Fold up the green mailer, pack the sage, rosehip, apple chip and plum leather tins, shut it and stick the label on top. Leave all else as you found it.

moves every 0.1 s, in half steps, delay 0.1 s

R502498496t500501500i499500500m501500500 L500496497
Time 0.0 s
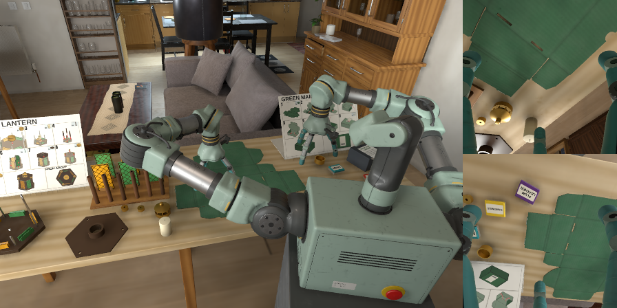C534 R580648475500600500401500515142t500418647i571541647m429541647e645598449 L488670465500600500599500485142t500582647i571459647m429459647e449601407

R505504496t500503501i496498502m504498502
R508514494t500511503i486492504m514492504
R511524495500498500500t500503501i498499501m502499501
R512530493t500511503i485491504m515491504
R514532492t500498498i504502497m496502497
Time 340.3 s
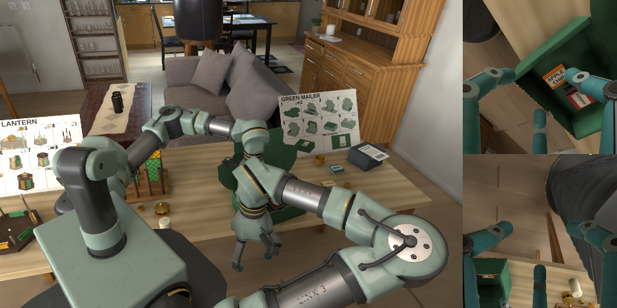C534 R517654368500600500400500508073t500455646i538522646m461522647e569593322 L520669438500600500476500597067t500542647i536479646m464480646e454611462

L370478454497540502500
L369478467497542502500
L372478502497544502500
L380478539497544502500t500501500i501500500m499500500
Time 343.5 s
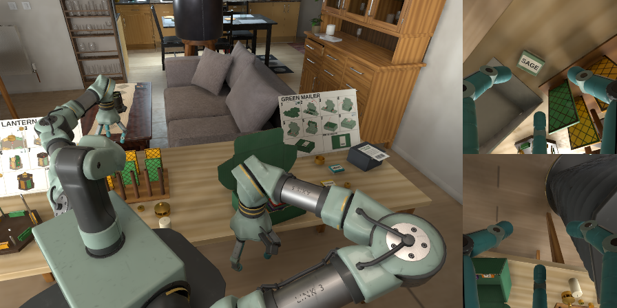C534 R517654368500600500400500508073t500455646i538522646m461522647e570593322 L375668523490600497600510501076t500546647i540477646m460477646e362621457

L498500497
L500494497500500500500
hold
hold
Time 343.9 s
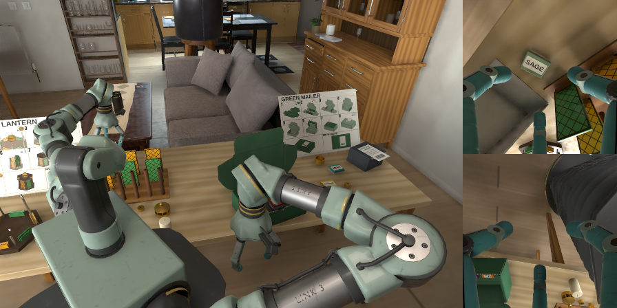C534 R517654368500600500400500508073t500455646i538522646m461522647e570593322 L373670523490599498599510500076t500546647i540477646m460477646e361623457

L487540492500498497500t500499500i499500501m501501501
L475584489502496496500m500500501
L465622486t500496500i495503500m505503500
L466624490502496496500t500499500i498501500m501501500
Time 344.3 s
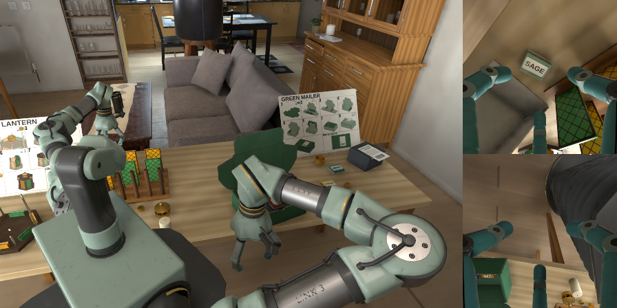C534 R517654368500600500400500508073t500455646i538522646m461522647e570593322 L371676523491600498600509500075t500545647i540477647m461477647e359625456

L474606492
L482580493
L492544493i501500500
hold
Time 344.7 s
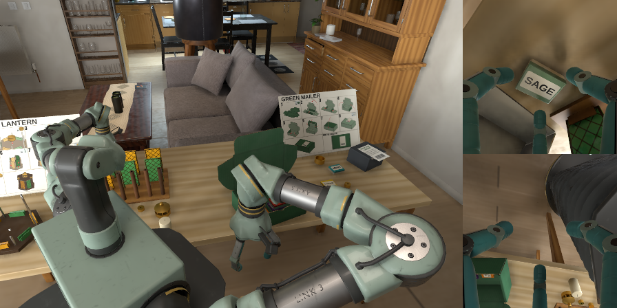C534 R517654368500600500400500508073t500455646i538522646m461522647e570593322 L366697522492600498600508502071t500544647i538478647m462478647e356632454

hold
hold
hold
Lt500492500i493504500m507504500
Lt500488500i490506500m511506500
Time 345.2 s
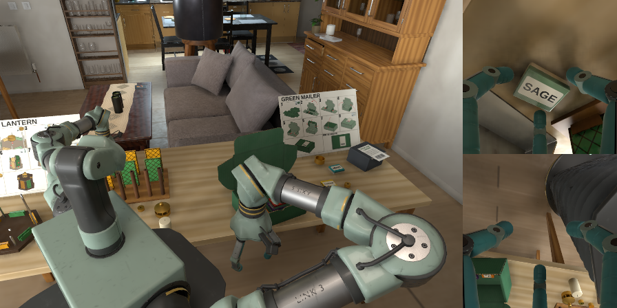C534 R517654368500600500400500508073t500455646i538522646m461522647e570593322 L366699522493600498600507502072t500544647i538478647m462478647e356632454

Lt500488500i489506500m511506500
Lt500498499i497501499m503501499
Lt500496499i494503498m506504498
Lt500492497i490506496m510506496
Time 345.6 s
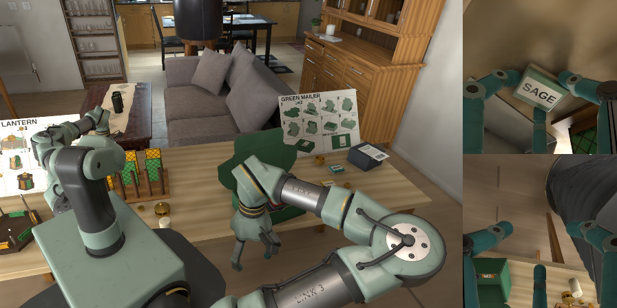C534 R517654368500600500400500508073t500455646i538522646m461522647e570593322 L366699522493600498600507502053t500535647i530482647m470482647e356632454

Lt500491498m510507497
hold
Lt500492498i495504499
hold
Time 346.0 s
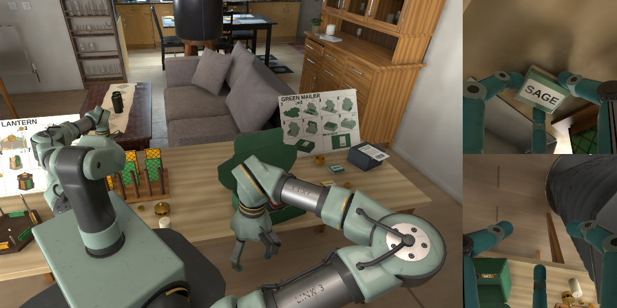C534 R517654368500600500400500508073t500455646i538522646m461522647e570593322 L366699522493600498600507502048t500533646i527484645m473483646e356632454

Lm507508497
hold
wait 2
L501496494
Lm507509497
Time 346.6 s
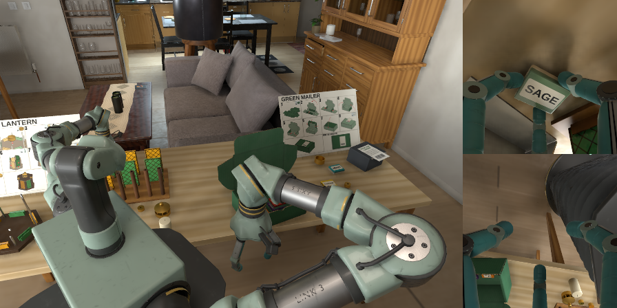C534 R517654368500600500400500508073t500455646i538522646m461522647e570593322 L366699522493600498600507502048t500533646i527485646m472483646e356632454

hold
L502494496
hold
hold
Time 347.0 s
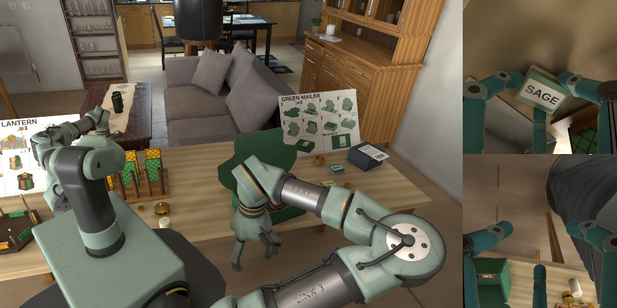C534 R517654368500600500400500508073t500455646i538522646m461522647e570593322 L366698522493600498600507502048t500534646i526485646m472484646e356632454

L500478497
L503456498
L513418501t500491497i496504498m506509497
L523388501
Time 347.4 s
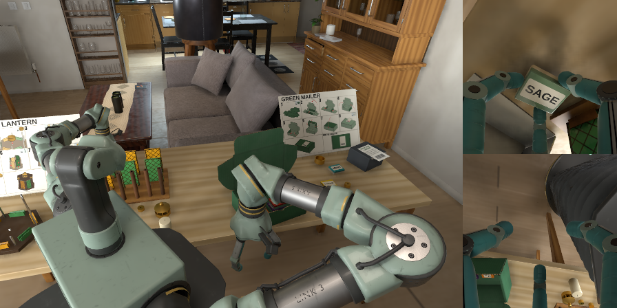C534 R517654368500600500400500508073t500455646i538522646m461522647e570593322 L366695522493600498600507502048t500534646i526485646m472484646e356632454

L531366502
L539360499
L552366494
L569378486500502500500i497504499m507509497
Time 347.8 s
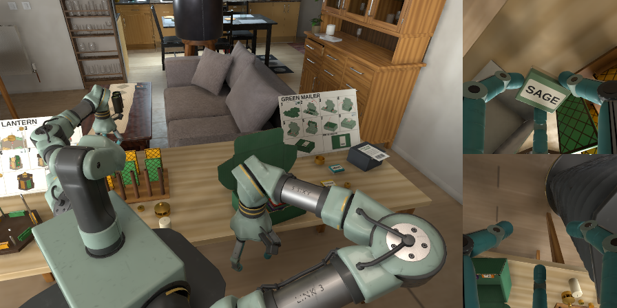C534 R517654368500600500400500508073t500455646i538522646m461522647e570593322 L372673522493600499600507502048t500534646i526485645m472484646e358627455

L589398472
L605422460500504500500
L616452445
L622474436498504501500
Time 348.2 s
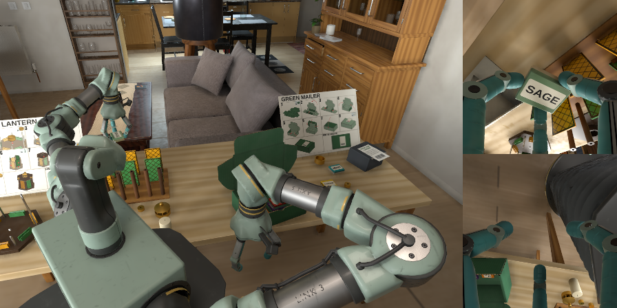C534 R517654368500600500400500508073t500455646i538522646m461522647e570593322 L387657518493600499600507501048t500534646i526485645m472484646e362620458

L624490432i498504499
L624494429
L623498427499502498500
L623498425499504498500
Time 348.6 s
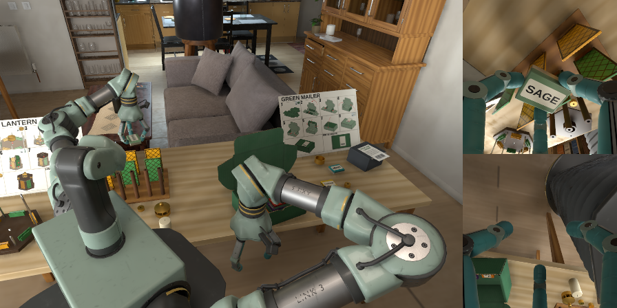C534 R517654368500600500400500508073t500455646i538522646m461522647e570593322 L408655507492600499600508499048t500534646i527486645m472484646e365618459

L620500420
L616500415
L610502410499502498500
L605504403e554488523
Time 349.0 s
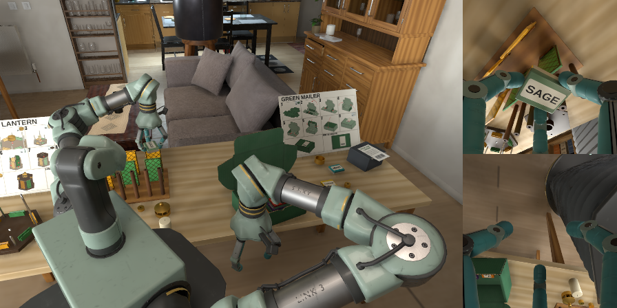C534 R517654368500600500400500508073t500455646i538522646m461522647e570593322 L429656494492600499600508497048t500534646i527486645m472484646e372616463

L603504400499504498500
L602504398
L603504400499504498500
L603504400i499503500
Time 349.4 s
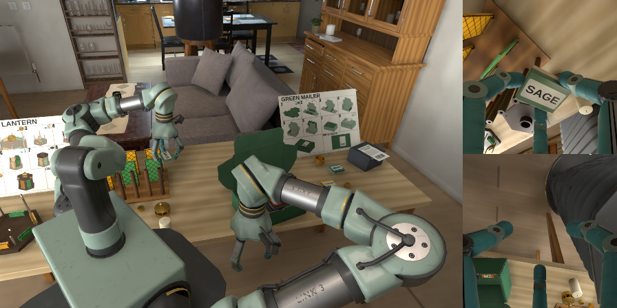C534 R517654368500600500400500508073t500455646i538522646m461522647e570593322 L447657477492600499600508496048t500534646i527486645m472484646e382614467

L600506400499504498500
L598508396
L592512393
L591516391499502498500
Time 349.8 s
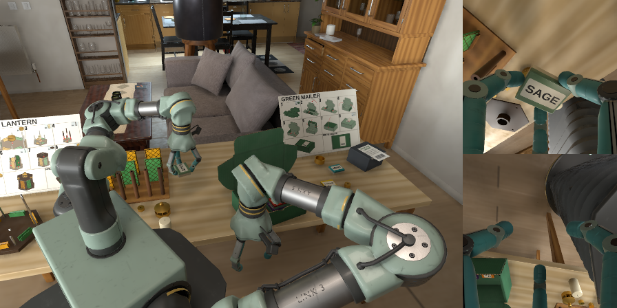C534 R517654368500600500400500508073t500455646i538522646m461522647e570592322 L464658460492600499599508494048t500534646i528486646m472484646e398613471

L590518389
L590520389499504498500
L590520392i497502499
L594520399500504500500
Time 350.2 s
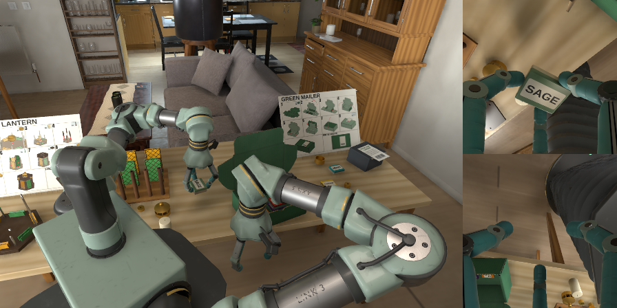C534 R517654368500600500400500508073t500455646i538522646m461522647e569592322 L479662441492600499599507492048t500534646i528486646m472484646e419615472

L606522425500504500500
L621522459
L627522501
L627520531499502498500
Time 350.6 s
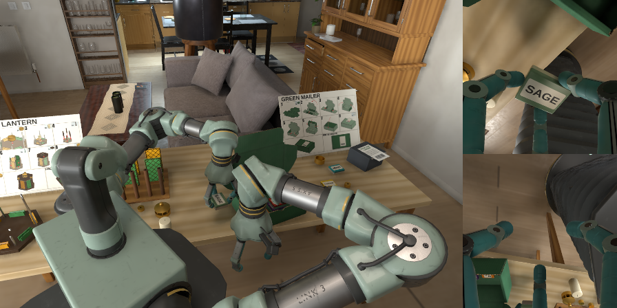C534 R517654368500600500400500508073t500455646i538522646m461522647e569592322 L501666430492600499599508490048t500534646i527486646m472484646e446617466

L625520552500504497500
L624518561500504497500
L621518560
L613516556502504499500
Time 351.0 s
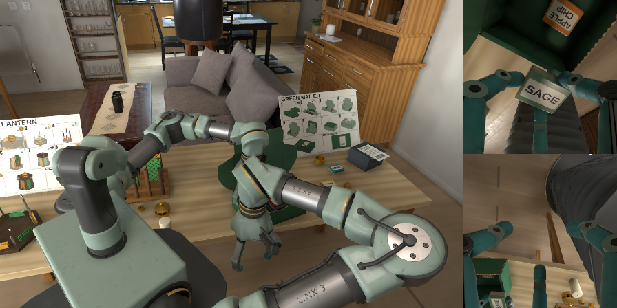C534 R517654368500600500400500508073t500455646i538522646m461522647e569592322 L520670437492600499599508488048t500534646i527486646m472484646e457617461

L590512545
L562506534
L531500519
hold
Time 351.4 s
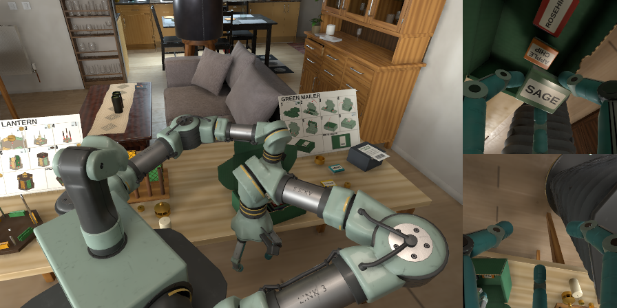C534 R517654368500600500400500508073t500455646i538522646m461522647e569592322 L536672444492600499599508487048t500534646i527486646m472484646e469616453

hold
L496498501500500497500i497501499
L497498500e501512502
hold
